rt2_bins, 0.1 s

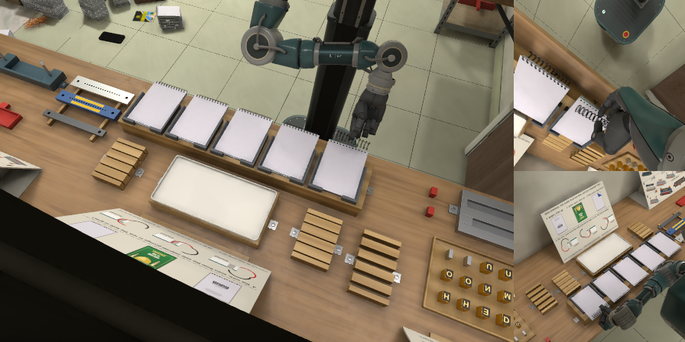R 371 125 90, 94 0 -34, -34 -1 -94, 2, tips 17 33 107, 18 57 108, 7 44 68, -10 41 61, -21 40 55. Base. Camera 935 83 817, -46 -18 -87, -38 93 1

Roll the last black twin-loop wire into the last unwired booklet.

0 126 128 125 131 128 128 254 128 128 128 128 128 128 128 128 128 128 128 128 128 128 128 128 128 128
